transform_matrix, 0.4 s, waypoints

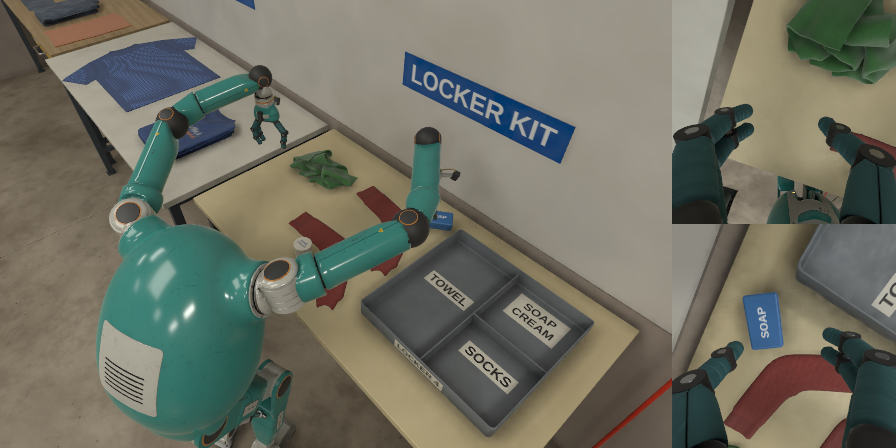R 632 -425 916, 3 -18 -98, -98 -18 0, 86, tips 0 -54 146, 12 49 147, -12 49 147. L 631 163 975, 0 -1 -100, 3 -100 1, 71, tips 0 47 146, 12 -41 147, -12 -41 147. Base. Camera -372 -645 1856, 61 34 -72, 46 -89 -3
right matrix: 0.176 -0.984 0.035 0.632 -0.966 -0.179 -0.184 -0.425 0.188 -0.001 -0.982 0.916; gripper: 0.086; thumb: 0.000 -0.054 0.146; index: 0.012 0.049 0.147; middle: -0.012 0.049 0.147
left matrix: 1.000 0.028 -0.005 0.631 0.028 -1.000 -0.012 0.163 -0.005 0.012 -1.000 0.975; gripper: 0.071; thumb: 0.000 0.047 0.146; index: 0.012 -0.041 0.147; middle: -0.012 -0.041 0.147
base: 0.000 0.000 0.000

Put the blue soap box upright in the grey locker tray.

right matrix: 0.236 -0.971 0.048 0.657 -0.952 -0.241 -0.190 -0.426 0.196 -0.001 -0.981 0.898; gripper: 0.084; thumb: 0.000 -0.051 0.145; index: 0.012 0.050 0.147; middle: -0.012 0.050 0.147
left matrix: 1.000 0.031 0.000 0.675 0.031 -1.000 -0.004 0.208 0.000 0.004 -1.000 0.967; gripper: 0.062; thumb: 0.000 0.038 0.146; index: 0.012 -0.036 0.147; middle: -0.012 -0.036 0.147
